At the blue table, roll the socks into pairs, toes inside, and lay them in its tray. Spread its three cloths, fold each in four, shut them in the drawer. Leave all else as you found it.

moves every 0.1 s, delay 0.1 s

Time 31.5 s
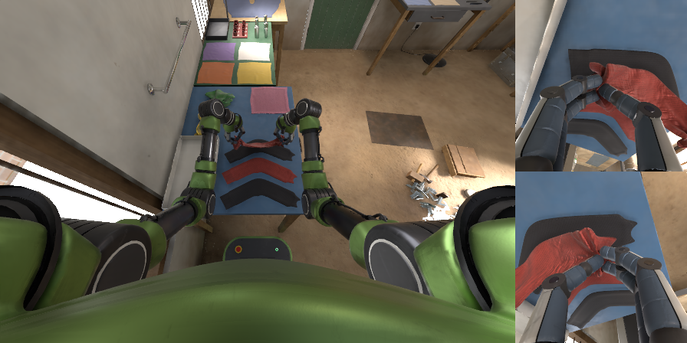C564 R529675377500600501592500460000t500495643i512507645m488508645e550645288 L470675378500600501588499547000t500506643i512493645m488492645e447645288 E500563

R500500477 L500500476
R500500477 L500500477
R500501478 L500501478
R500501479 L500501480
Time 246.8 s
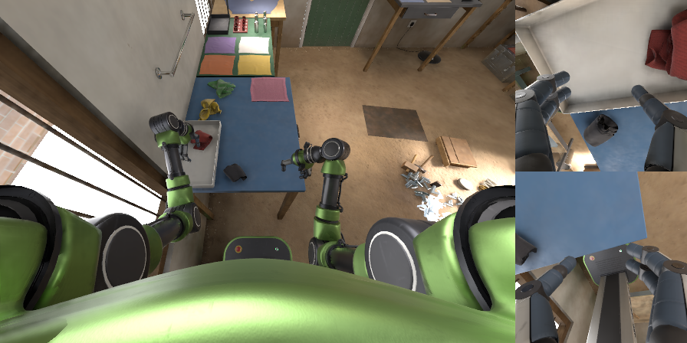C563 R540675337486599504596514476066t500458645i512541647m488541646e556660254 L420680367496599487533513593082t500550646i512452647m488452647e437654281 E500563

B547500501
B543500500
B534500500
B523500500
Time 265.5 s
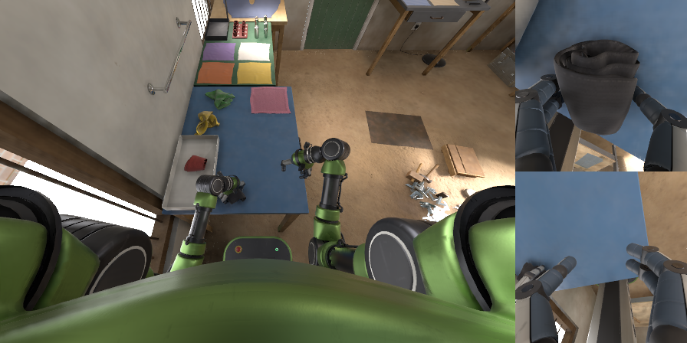C563 R539668340486599504596514474066t500458645i512541647m488541646e555652256 L470697324500600500579500562068t500542646i512457647m488458647e440649229 E500563

Lt500488500i500512500m500512500
Lt500489500i500512500m500512500
Lt500494500i500507500m500506500
Lt500496500i500506500m500506500
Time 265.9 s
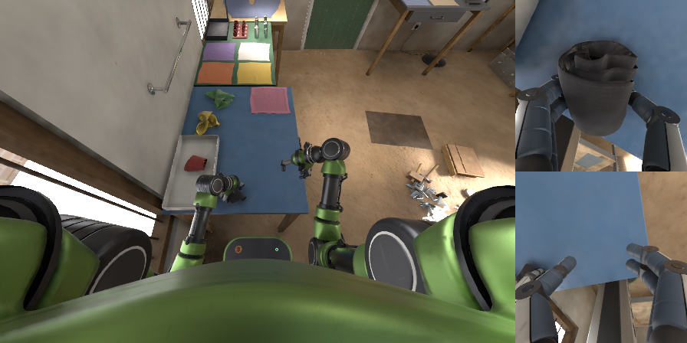C563 R539668340486599504596514474066t500458645i512541647m488541646e555652256 L471696324500600500579500562042t500529646i512469647m488471647e440650229 E500563

Lt500497499i500503499m500502499
Lt500494499i500505499m500504499
Lm500504499
Lt500495499
Li500503499m500503499
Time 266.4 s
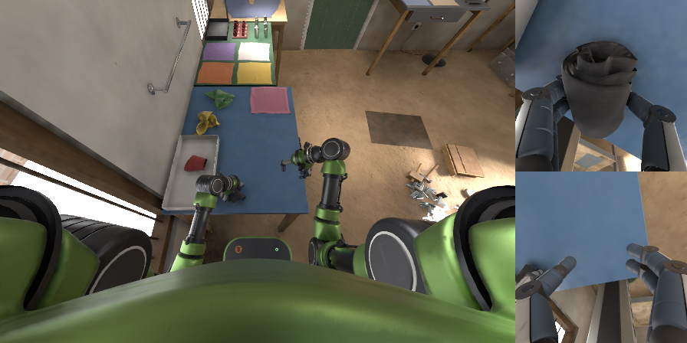C564 R537673333486599504596514475066t500458645i512541647m488541646e553657249 L468701317500600500578500562032t500523645i512474646m488475646e438654221 E500563

Li500502500m500502500
Lt500499500
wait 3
Lt500500501
hold
L500495500
L500489500500499500500
L499484500
L498481499t500499499
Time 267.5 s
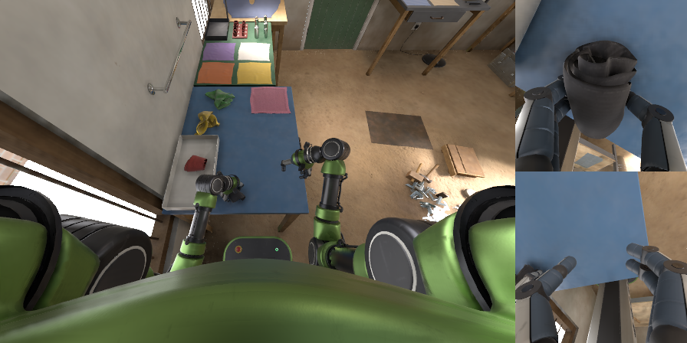C563 R537673333486599504596514475066t500458645i512541647m488541646e553657249 L468700317500600500578500562030t500523646i512476646m488477646e438654222 E500563

L497480499500499500500
L497480500
L496481500500498500500
L495482500
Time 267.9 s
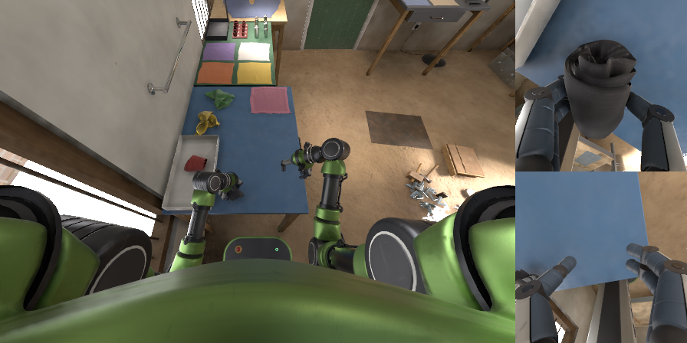C564 R537673333486599504596514475066t500458645i512541647m488541646e553657249 L468693317500600500578500563029t500522645i512476646m488477646e439654222 E500563

L493485500500498500500
L492487500500497500500
L490489500500496500500
L487490500500495500500
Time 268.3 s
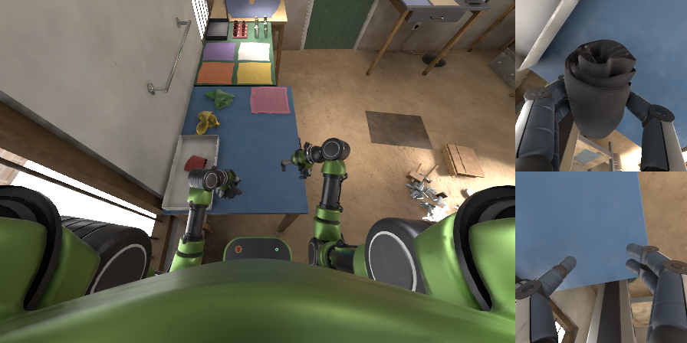C564 R537673333486599504596514475066t500458645i512541647m488541646e553657249 L465688317500600500576500565029t500522645i512476646m488477646e439655223 E500563

L483491501500494500500
L479491501500494500500
L476492501500494500500
L474492501500494500500
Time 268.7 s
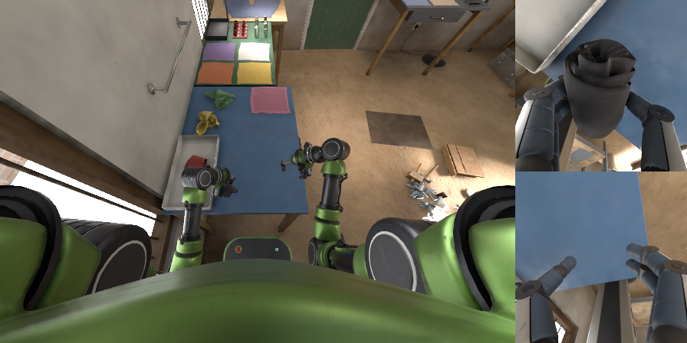C564 R537673333486599504596514475066t500458645i512541647m488541646e553657249 L460685318500600500571500570029t500522645i512476646m488477646e441655223 E500563

L472493502500494500500
L471494502500494501500
L471496502500494501500
L472497502500494501500
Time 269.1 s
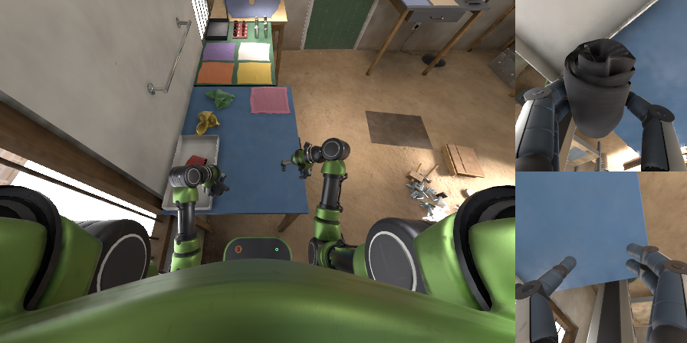C564 R537673333486599504596514475066t500458645i512541647m488541646e554657249 L451682318501600500566500575029t500522645i512476646m488477646e444655224 E500563

L474498501500494500500
L475499502500493500500
L477500501500493500500
L477501501500493501500
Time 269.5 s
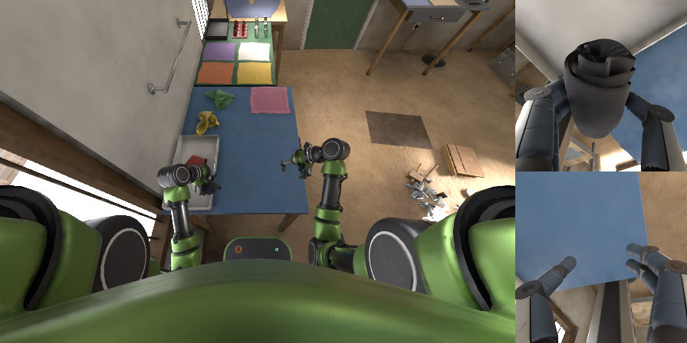C564 R537673333486599504596514475066t500458645i512541647m488541646e554657249 L441682319501600500560500580029t500522645i512476646m488477646e446655225 E500563

L478503501500493501500
L478504501500493501500
L479504502500494500500
L480505502500494500500
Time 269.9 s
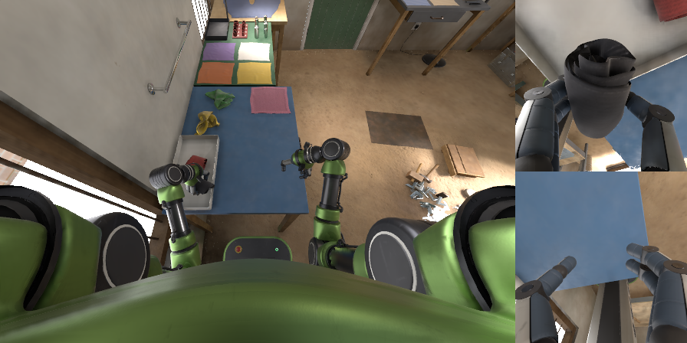C564 R537673333486599504596514475066t500458645i512541647m488541646e554657249 L433683320500600500553500585029t500522645i512476646m488477646e447655227 E500563

L481506501500494500500
L481506501500494501500
L482506501500494501500
L483506501500495501500
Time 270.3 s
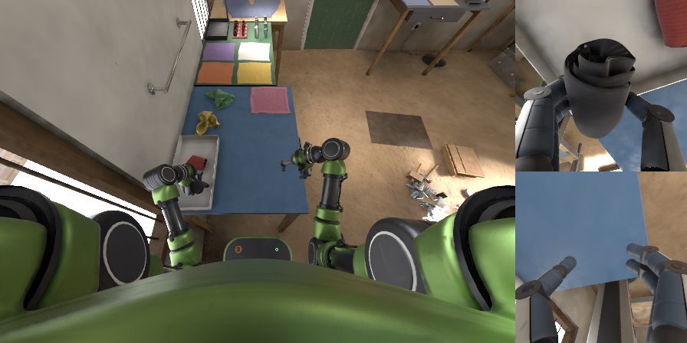C564 R537673333486599504596514475066t500458645i512541647m488541646e554657248 L426685321500600500547500588029t500522645i512476646m488477646e448656229 E500563

L485506501500495500500
L486506501501496500500
L491505500501497500500
hold
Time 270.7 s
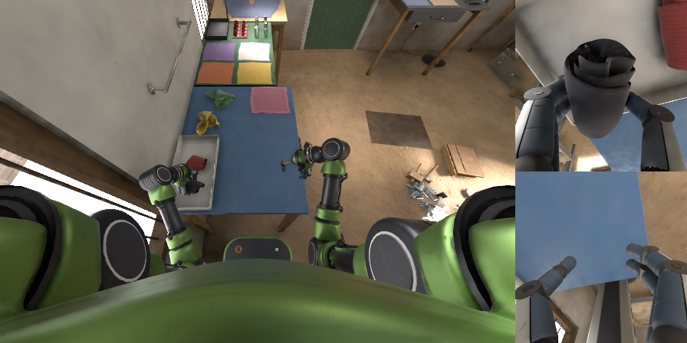C564 R537673333486599504596514475066t500458645i512541647m488541646e554657249 L421687321500600500541500591029t500522645i512476646m488477646e448656230 E500563

L499500499
hold
hold
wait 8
L499504500
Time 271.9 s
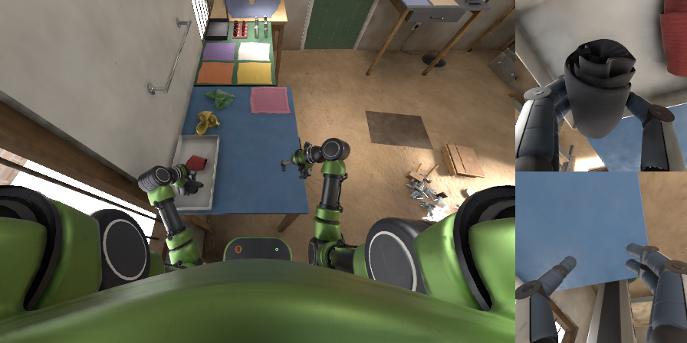C564 R537673333486599504596514475066t500458645i512541647m488541646e554657249 L420688322500600500540500592029t500522645i512476646m488477646e449656230 E500563

L499509500500499500500
L498514501
L498517501500498500500
L498518501500498500500
